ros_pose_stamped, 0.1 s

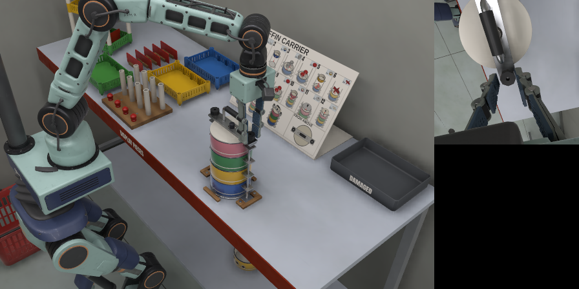R 365 -394 246, 1 0 -100, 100 -1 1, 31. Base. Camera -319 -1124 1011, 48 61 -63, 78 -62 0
pose: {position: {x: 0.3654, y: -0.3938, z: 0.2456}, orientation: {x: 0.709, y: 0.705, z: 0.003, w: 0.001}}
gripper: {position: 0.0312}
base: {forward: 0.0000, left: 0.0000, turn_left: 0.000}

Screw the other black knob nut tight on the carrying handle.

pose: {position: {x: 0.3651, y: -0.3938, z: 0.2456}, orientation: {x: 0.709, y: 0.705, z: 0.003, w: 0.001}}
gripper: {position: 0.0001}
base: {forward: 0.0000, left: 0.0002, turn_left: 0.000}
